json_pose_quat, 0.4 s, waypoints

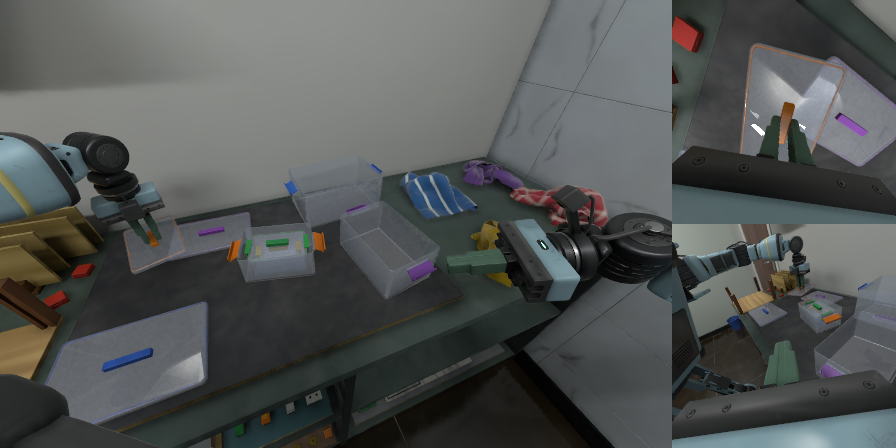R 479 -95 202, -13 96 -27, 99 13 0, 0. L 517 551 84, 0 0 -100, 79 -61 0, 12. Base. Camera 202 20 485, 74 18 -64, 24 -97 0
{"right": {"position": [0.479, -0.095, 0.202], "rotation": [0.457, -0.524, -0.599, -0.398], "gripper": 0.000}, "left": {"position": [0.517, 0.551, 0.084], "rotation": [0.002, -0.898, -0.440, 0.001], "gripper": 0.012}, "base": [0.000, 0.000, 0.000]}

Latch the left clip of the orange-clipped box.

{"left": {"position": [0.539, 0.422, 0.125], "rotation": [0.001, -0.778, -0.628, 0.004], "gripper": 0.000}}
